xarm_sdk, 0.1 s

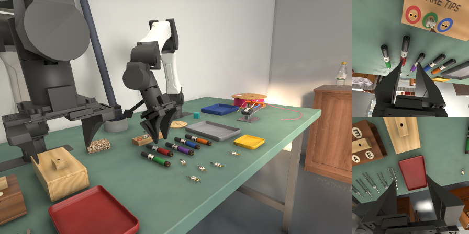R 400 -296 127, -1 5 -100, 4 100 5, 75. L 310 -13 40, 43 8 -90, -7 100 5, 36. Camera 764 -372 260, -70 66 -26, 70 72 -4
right.set_servo_cartesian([399.6, -295.8, 127.1, 177.3, -0.7, 177.7])
right.set_gripper_position(850)
left.set_servo_cartesian([310.1, -12.5, 39.6, 176.6, 25.6, -177.4])
left.set_gripper_position(408)

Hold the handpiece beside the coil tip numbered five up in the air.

left.set_servo_cartesian([311.8, -13.5, 39.3, 176.8, 26.0, -177.0])
